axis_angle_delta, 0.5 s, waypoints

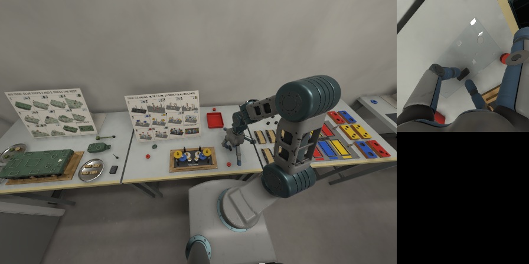R 399 -71 38, 0 0 -100, -14 99 0, 21, tips 0 -21 158, 124 0 138, 0 20 157, -124 0 138. Base. Camera 12 158 755, 58 -4 -82, -7 -100 0

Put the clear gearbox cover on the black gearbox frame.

position: 0.0 0.0 -1.8; rotation: -0.02 -1.00 -0.10 0.1; gripper: 1.9; thumb: 0.0 0.3 0.0; index: -0.1 0.0 0.0; middle: 0.0 -0.2 0.0; ring: 0.0 0.0 -0.1
base: 0.0 0.0 0.0
